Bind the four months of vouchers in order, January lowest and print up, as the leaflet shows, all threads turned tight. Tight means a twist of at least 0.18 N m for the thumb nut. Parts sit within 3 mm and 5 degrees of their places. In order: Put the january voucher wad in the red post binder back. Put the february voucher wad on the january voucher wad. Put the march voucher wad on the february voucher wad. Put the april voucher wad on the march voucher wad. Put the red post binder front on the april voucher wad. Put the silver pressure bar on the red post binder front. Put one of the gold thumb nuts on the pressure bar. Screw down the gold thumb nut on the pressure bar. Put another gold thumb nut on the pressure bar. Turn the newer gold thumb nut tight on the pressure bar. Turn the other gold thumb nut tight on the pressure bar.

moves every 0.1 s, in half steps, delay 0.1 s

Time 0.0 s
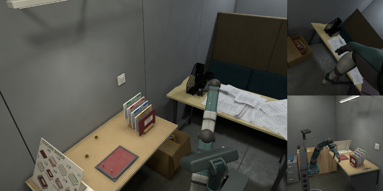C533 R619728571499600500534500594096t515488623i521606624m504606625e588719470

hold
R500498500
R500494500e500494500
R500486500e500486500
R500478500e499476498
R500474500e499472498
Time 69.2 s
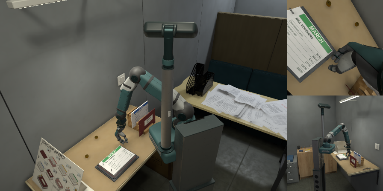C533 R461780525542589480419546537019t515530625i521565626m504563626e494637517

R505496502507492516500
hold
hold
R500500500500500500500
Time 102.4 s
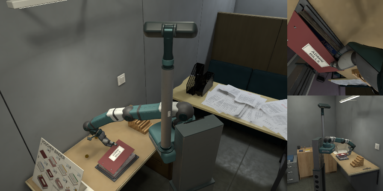C533 R445776513591505459506597524000t515541624i521553624m505553625e476706511

R501500502
hold
R501500502
hold
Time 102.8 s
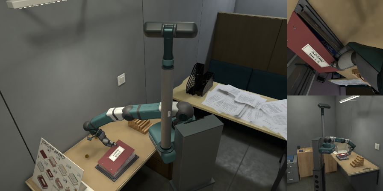C533 R445777513591506458505597524000t514541624i521553624m505553625e475705512

R500500500
R500500500
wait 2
R498500501502502499500
R496500502503502501500
R498500501t504536480i498478489m500484490
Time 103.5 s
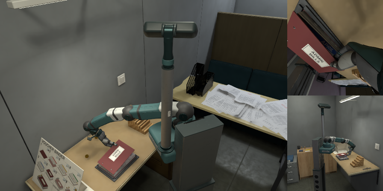C533 R445777513591506458506597525000t514541624i521553624m505553625e476706511

R502500499500500500500
R503502501
R502502504499502498500
R501500502502502499500
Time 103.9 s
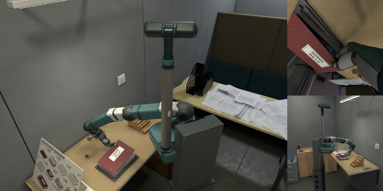C533 R445777513591506458506597525000t514541624i521552625m505553625e476706512

R500500500
hold
R500500500
hold
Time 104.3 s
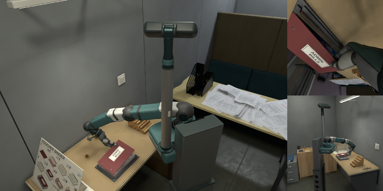C533 R445777513590506457506597525000t514541624i521552625m505553625e476706512

hold
R506500508500502500500t503530485i498483491m500486492
R512500517500504500500t502523490i499487494m500488494
R515500519500506500500t500516494i498492497m499491496
R519498522500506500500t497511496i497496498m498492496
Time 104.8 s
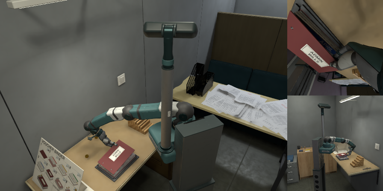C533 R446777514590506456507597525000t517541624i523552625m506554625e475702513

R520498526501506502500t497508497i498498499m499493497
R520498524500506504500t498506498i500499500m500495498
R519498518502506510500t500502500i500499500m500499500
R516498511506504517500t501499500i501500500m501501500
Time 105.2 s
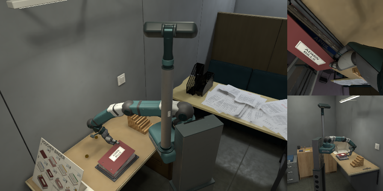C533 R450777518588507452506597525000t516539625i521553625m505554625e476694517

R514496507508502523500t501498500i501503500m500503500
R514496507508502527500t500496500i500505500m501505500
R511496506509502525500t499491499i500510499m500510499
R506498504506502519500t499493499i499508500m499507499
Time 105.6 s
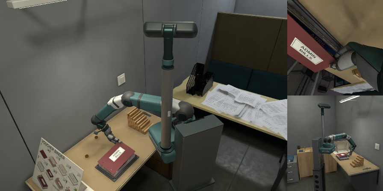C533 R453777520584524451491595530007t517535625i522557625m505558626e477676519

R500498500503500512500t499496499i499506500m499504500
Rt499499500
hold
R501500497m500499500
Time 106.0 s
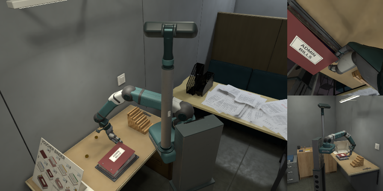C533 R453777520582531451484593533020t515530624i521565625m505564625e478672519

R505502498502500505500i500500501
R510504502505502511500i500499500
R515508509508504523500
R520512515512504536500
